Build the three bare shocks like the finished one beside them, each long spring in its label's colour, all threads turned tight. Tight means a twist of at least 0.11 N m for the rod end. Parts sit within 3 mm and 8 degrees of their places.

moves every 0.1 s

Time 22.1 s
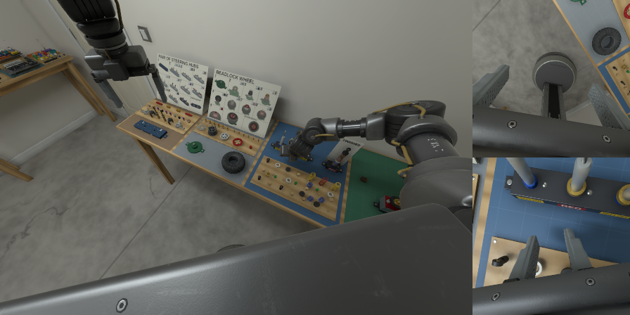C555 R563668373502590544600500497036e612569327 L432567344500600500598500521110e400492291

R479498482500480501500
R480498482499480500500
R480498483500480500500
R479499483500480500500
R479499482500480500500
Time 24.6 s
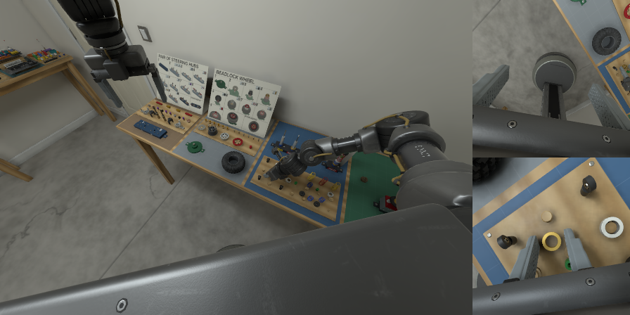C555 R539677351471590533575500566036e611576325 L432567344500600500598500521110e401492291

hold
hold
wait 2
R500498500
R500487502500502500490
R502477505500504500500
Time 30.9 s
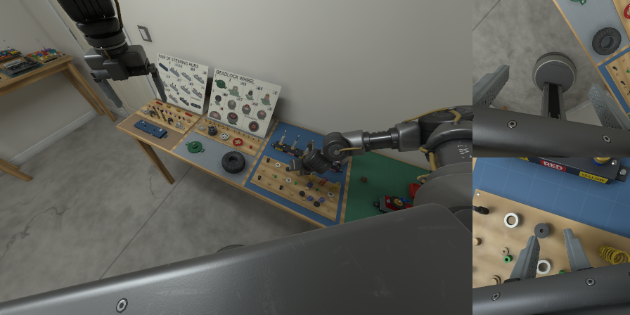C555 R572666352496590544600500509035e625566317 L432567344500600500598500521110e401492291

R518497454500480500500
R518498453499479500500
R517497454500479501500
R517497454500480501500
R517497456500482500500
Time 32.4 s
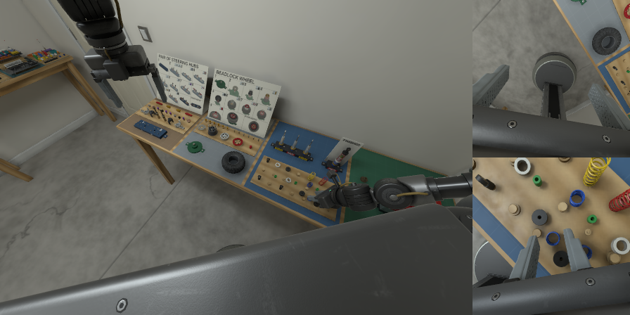C555 R584671318478590538587500549035e648563285 L432567344500600500598500521110e400492291

R499523501
R500513500
R500504499
hold
hold
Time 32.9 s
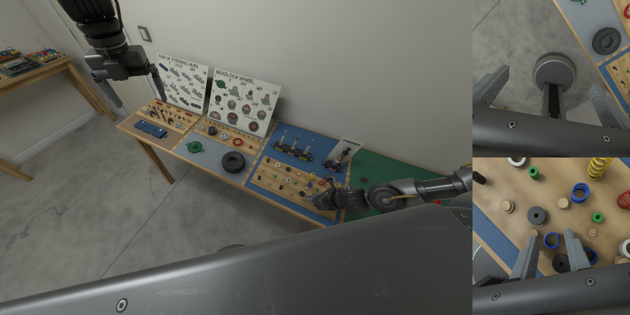C555 R584675318478590538587500549035e646567288 L432567344500600500598500521110e400492291

R500500500500500500480
hold
hold
hold
R500497501
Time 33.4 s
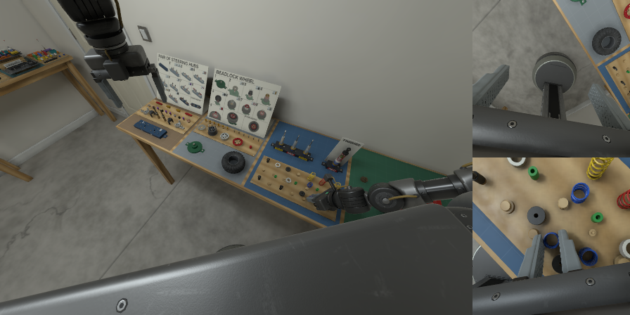C555 R584675318478590538587500549021e646567288 L432567344500600500598500521110e400492291

R499485505
R498472512500501500500
R498471524500507500490
R497476534500514500500
R496480539500518500500
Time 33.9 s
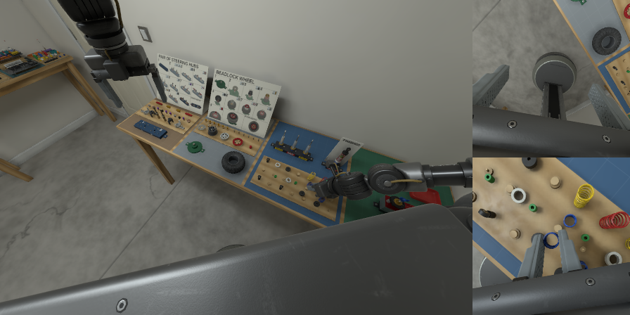C555 R583664329483590540593501538021e647562288 L432567344500600500598500521110e400492291

R497481540500519500500
R497481541500519499500
R497481540500519499500
R497481539500519500500e477490537
R497480539500519500500e475487538
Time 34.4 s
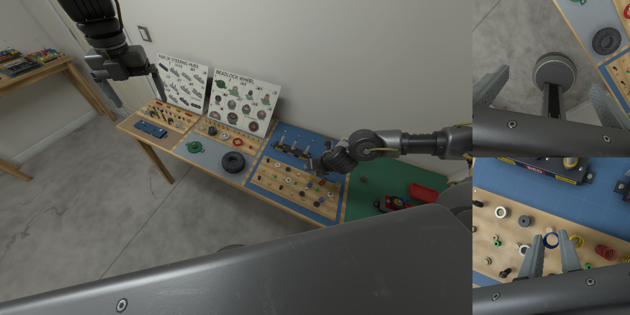C555 R582655347496590544600501509021e639560303 L432567344500600500598500521110e400492291

R498480539499519499500e474488537
R498481539499519499500e473491534
R497480539500520500500e471489532
R497481538500520500500
R497481538500519500500
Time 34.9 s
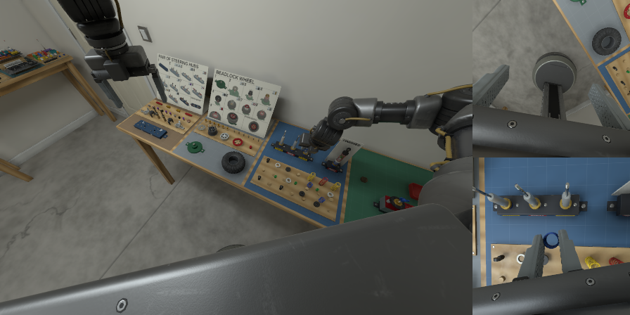C555 R580644370512590542596500471021e625554320 L432567344500600500598500521110e400492291

R497483539500518499500
R496487539500514499500
R495492538500510500500
R496497531501506500500
R498500522501502500500
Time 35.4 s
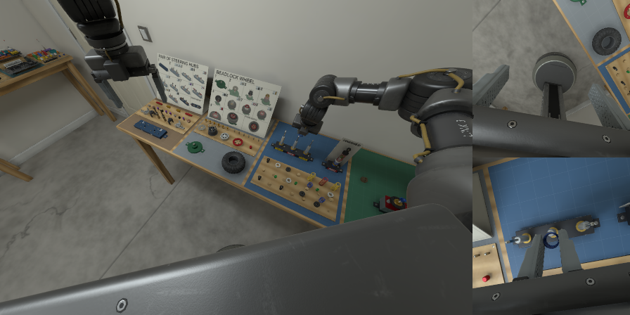C555 R578639388520590538588500453021e611552330 L432568344500600500598500521110e401492290

R499501511
R500500503
hold
hold
R500512500
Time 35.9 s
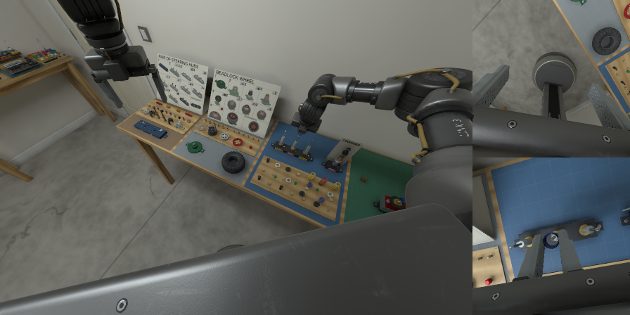C555 R578640390520590539589500454021e610552331 L432567344500600500598500521110e400492291

R499525501e494510503
R499532500
R500530501
R500528499
R500525499
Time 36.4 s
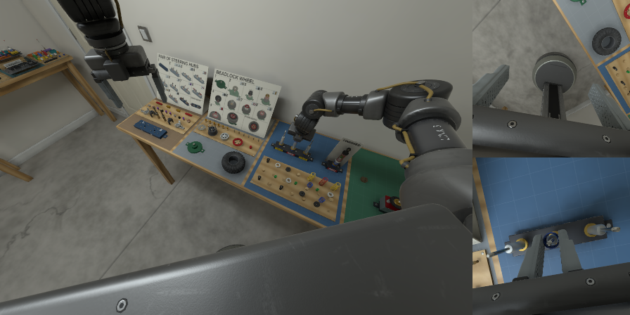C555 R578655390520590539589500454021e607559332 L432567344500600500598500521110e400492290

R500526499
R500528500
R500524500
R500518500
R500510499
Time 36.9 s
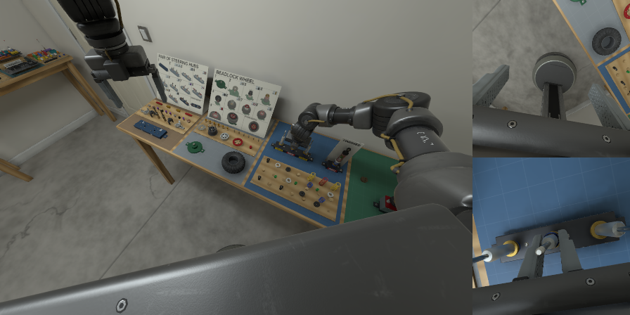C555 R578667390520590539589500454021e604567332 L432567344500600500598500521110e400492290

hold
hold
hold
R500500500500500500511
hold
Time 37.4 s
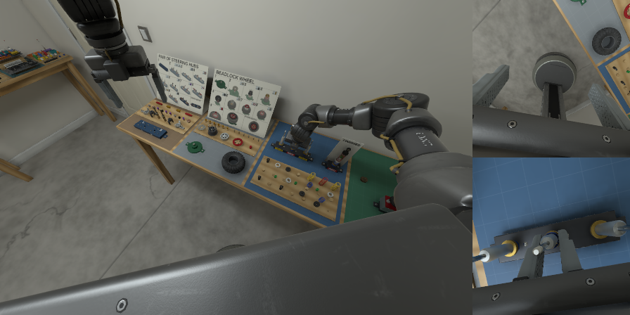C555 R578667390520590539589500454025e604567332 L432567344500600500598500521110e400492291

hold
hold
R499498498
R493490487
R489482474
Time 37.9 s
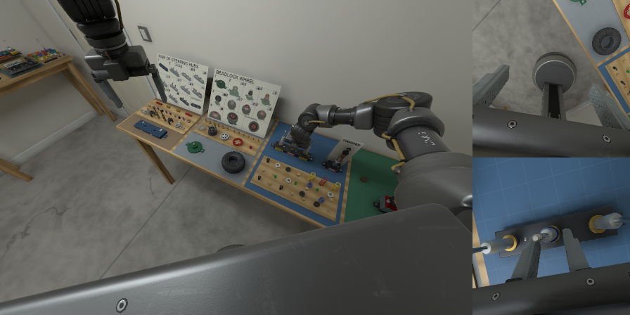C555 R576665386520590539589500454032e605567332 L432567344500600500598500521110e400492290

R492482460
R501487452e520491490
R511495448e524494486
R517501448
R520504449
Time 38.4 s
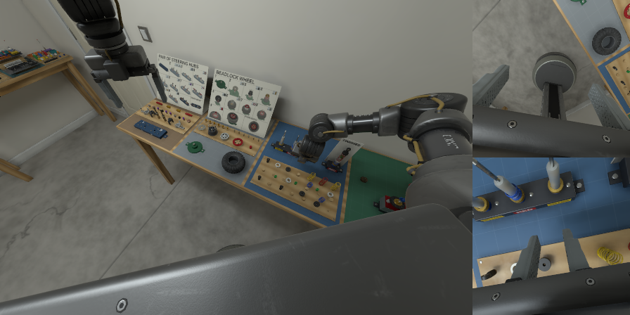C555 R580661362520590539589501454032e616563326 L432567344500600500598500521110e400492291

R521504448
R520504449
R519504449
R520504449e523501477
R520504449e524501475
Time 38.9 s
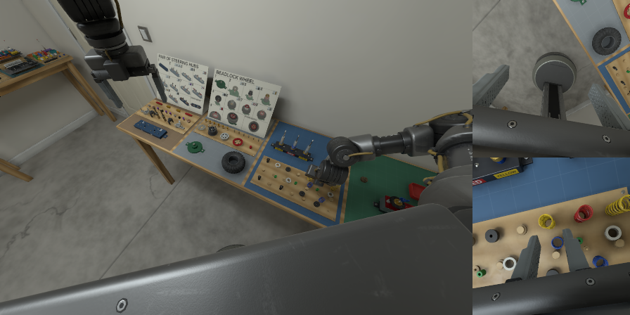C555 R591663335520590539589500454032e629565314 L432567344500600500598500521110e400492291

R519503452
R518503455
R514503463
R510502474
R505501486
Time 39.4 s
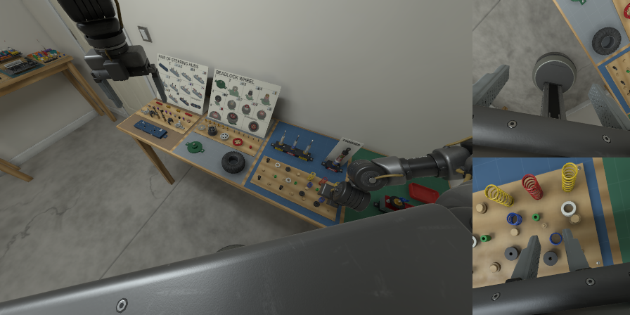C555 R598664317520590539589500454032e640566299 L432567344500600500598500521110e400492291

R502500495
hold
hold
hold
hold
R499513501
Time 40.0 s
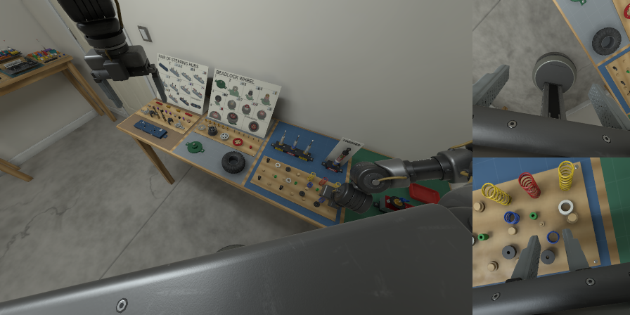C555 R598664316520590539589500454032e641566297 L432567344500600500598500521110e400492291

R499526502
R500529501
R499522501
R499512500
R499504500
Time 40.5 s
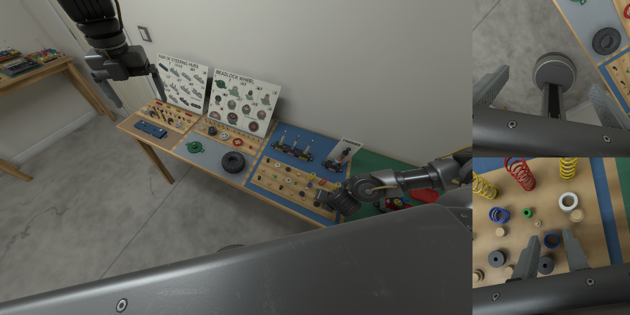C555 R598675317520590539589500454032e641572296 L432567344500600500598500521110e400492290

hold
hold
R500500500500500500483
hold
hold
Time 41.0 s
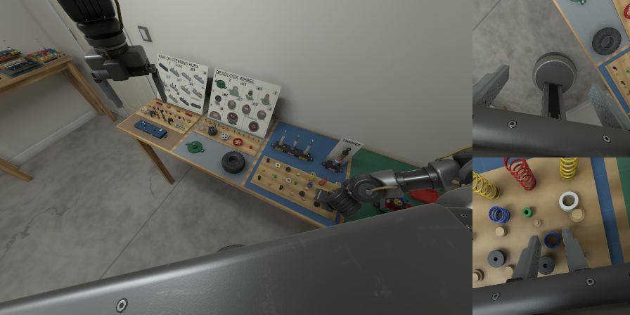C555 R598675317520590539589500454024e641572295 L432567344500600500598500521110e400492291

hold
R500497501
R499485505
R498471513e497484514
R498467527500500500490
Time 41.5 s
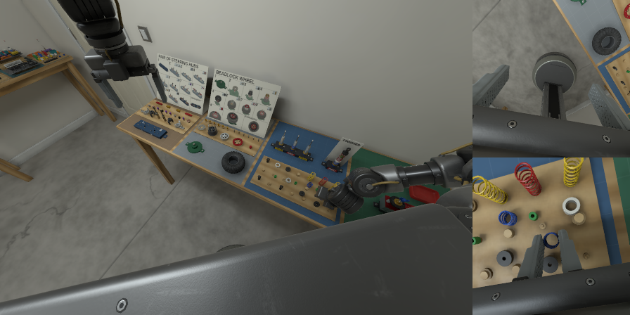C555 R597670319519590539589501454021e641569297 L432567344500600500598500521110e400492291

R499470540
R499474547
R498474549
R498473548
R497473547
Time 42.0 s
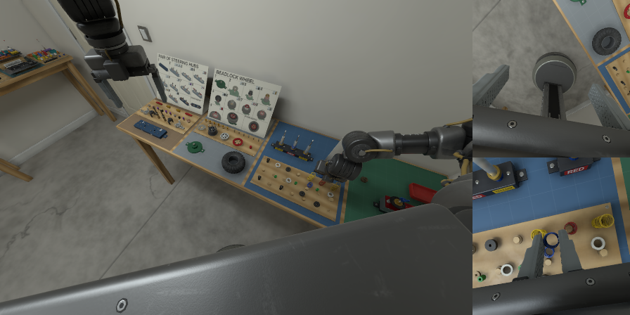C555 R596657339520590539589500454021e636561306 L432567344500600500598500521110e400492290

R497473547e489483516
R497473547
R496473549
R497476548
R497482546
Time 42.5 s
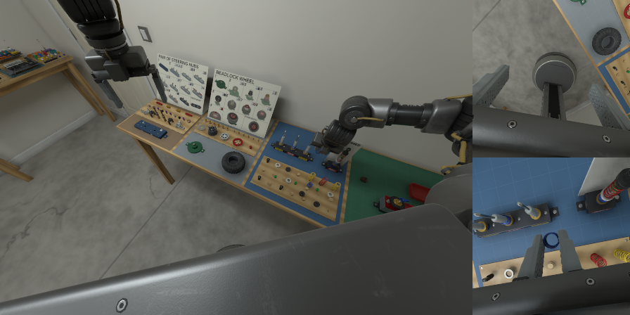C555 R595642366520590539589500454021e630553315 L432568344500600500598500521110e400492291

R498489541
R498495533
R499500523
R499501512
hold
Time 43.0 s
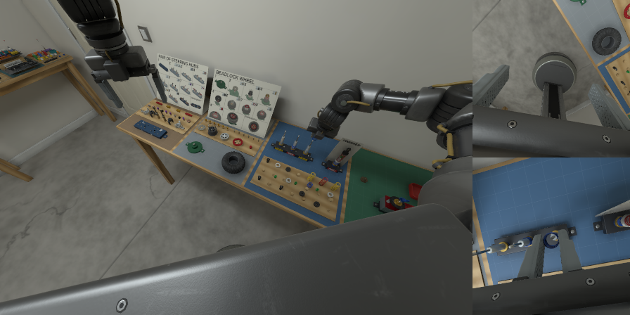C555 R594640381520590538589500454021e624553320 L432568344500600500598500521110e400492290

hold
hold
hold
R499512501
R499525501
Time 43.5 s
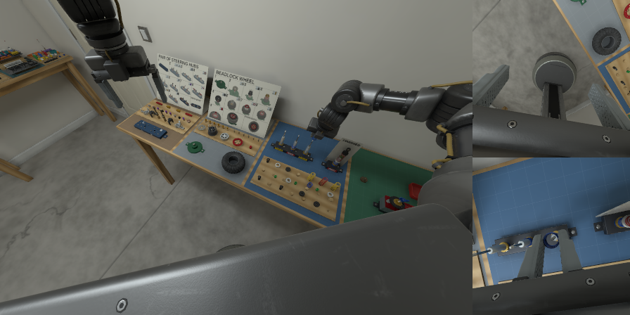C555 R594641382520590539589500454021e624554321 L432568344500600500598500521110e400492291

R499532501e494514504
R500530500e495512503
R500527499
R500525499
R500526500
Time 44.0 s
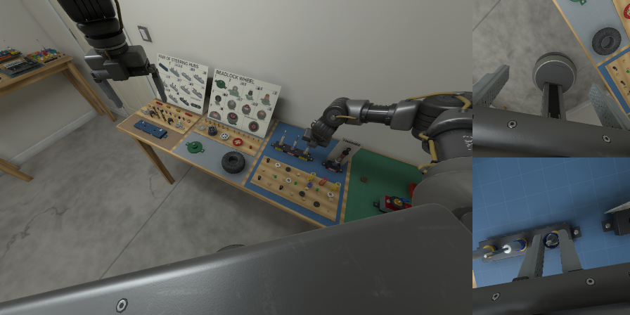C555 R593656382520590539589500454021e621561322 L432567344500600500598500521110e400492291

R500528500
R500525500
R500519500
R500510499
R500503499
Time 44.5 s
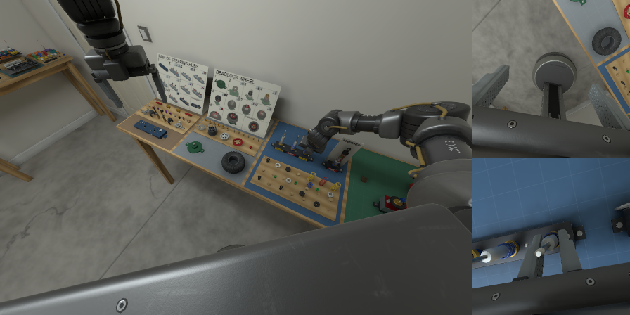C555 R593667382520590539589500454021e619567323 L432567344500600500598500521110e400492290

hold
hold
R500500500500500500511
hold
hold
hold
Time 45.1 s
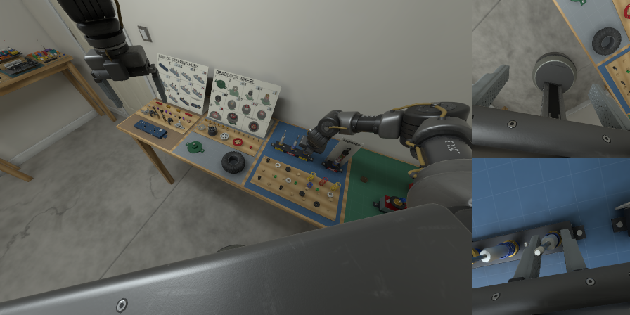C555 R593667382520590539589500454032e619567323 L432567344500600500598500521110e400492291

R499499497
R492495483
R486491466
R486489452e513493491
R492489445
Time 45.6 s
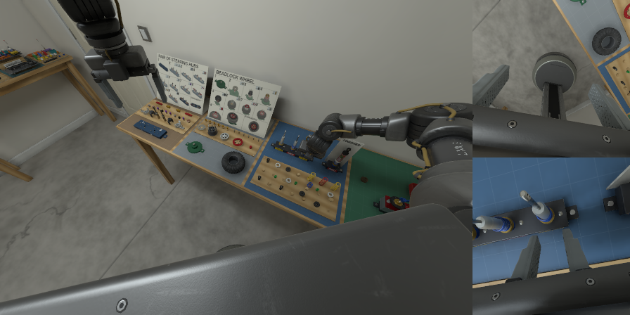C555 R589664370520590539589501454032e622565320 L432567344500600500598500521110e400492290

R497489441
R500490442
R501493443
R501498447
R501507461e501506496
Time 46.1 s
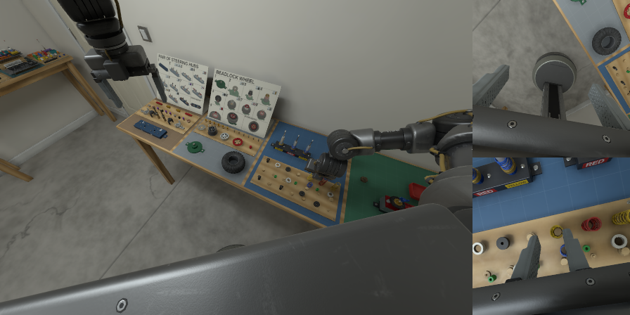C555 R589660341519590539589501454032e629565313 L432567344500600500598500521110e400492291

R501515478
R500513491
R500506497
hold
hold
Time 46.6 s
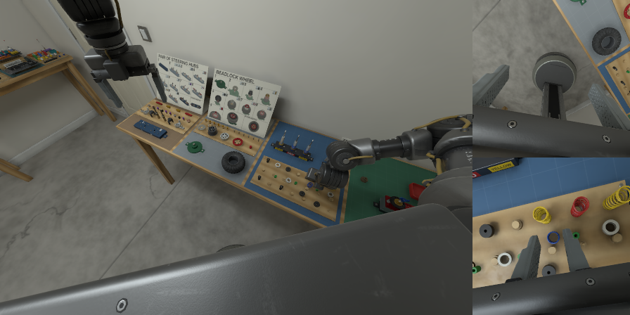C555 R589664335520590539589500454032e629568313 L432567344500600500598500521110e400492290

R500513500
R499526501
R500529501
R500522501
R500512500
